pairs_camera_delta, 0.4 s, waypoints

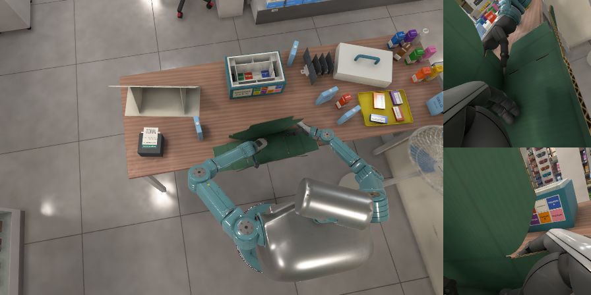R 337 -88 1550, -87 34 35, -28 -93 22, 33, tips 16 29 125, 21 75 126, 4 79 125. L 199 12 1548, 0 29 96, -73 65 -20, 69, tips 15 -4 124, 21 -89 125, 4 -86 124. Base. Camera 2278, 0 -30 -96

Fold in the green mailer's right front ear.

R: position x=-21 y=+7 z=+8 rotation rx=+0.1 ry=+0.1 rz=+3.7 grip=-23 thumb thumb_x=+1 thumb_y=+12 thumb_z=-5 index index_x=-1 index_y=-17 index_z=-4 middle middle_x=+0 middle_y=-6 middle_z=-1 | L: position x=-5 y=+9 z=+16 rotation rx=-0.3 ry=-0.1 rz=+0.0 grip=-1 thumb thumb_x=+0 thumb_y=-3 thumb_z=+1 index index_x=+0 index_y=+1 index_z=+0 middle middle_x=+0 middle_y=-3 middle_z=+1 | base forward=+0 left=+0 turn_left=+0.0
